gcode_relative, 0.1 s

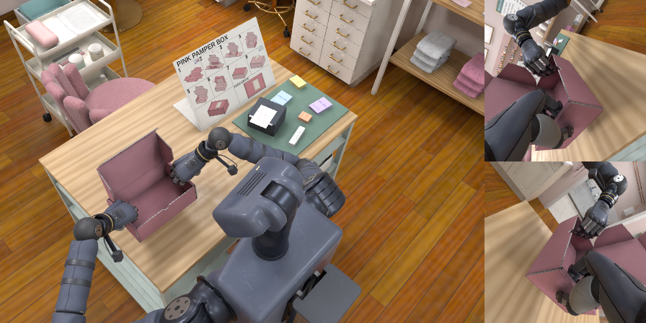R 505 -118 971, 34 6 -94, 5 100 8, 4, tips 15 32 123, 20 51 125, 4 52 126, -13 53 121, -28 54 110. L 517 109 971, 34 -10 -94, 6 99 -9, 5, tips 15 -39 124, 22 -57 127, 4 -60 123, -12 -59 122, -28 -59 109. Base. Camera -181 371 2233, 39 -44 -81, -72 -69 3

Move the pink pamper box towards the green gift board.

T1 G91 G1 X-10.3 Y0.8 Z10.1 A0.0 B0.0 C0.9 S0.0
T2 G91 G1 X-13.3 Y1.0 Z10.1 A-0.1 B0.1 C1.1 S0.0
